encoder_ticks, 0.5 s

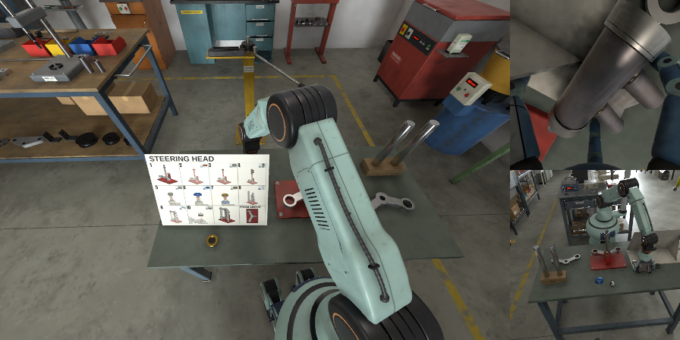R joints -8 48 84 4 48 19, 507 97 24, -16 5 -99, 96 -23 -17, 140, tips 0 -78 146, 67 39 146, -67 39 147. Torso joints 255. Base. Camera 45 192 734, 57 -14 -81, -24 -97 0
1953,2592,3001,2091,2598,2267,140,0,-78,146,67,39,146,-67,39,147,255,0,0,2048

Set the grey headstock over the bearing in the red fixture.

1951,2590,3003,2091,2597,2269,127,0,-71,147,60,34,147,-61,36,147,255,0,0,2048
